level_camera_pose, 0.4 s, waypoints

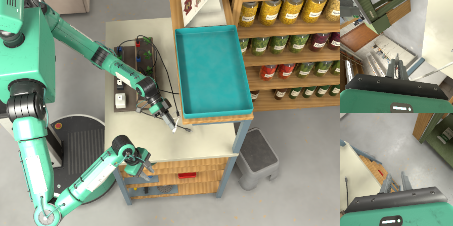R -105 1446 499, 41 89 -21, -44 -1 -90, 28. L -5 1432 715, 56 42 -72, 38 64 67, 11. Base. Camera 1649, -1 88 48, 100 1 0
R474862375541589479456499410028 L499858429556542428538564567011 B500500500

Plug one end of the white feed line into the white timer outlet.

L473858427525531408538584538000
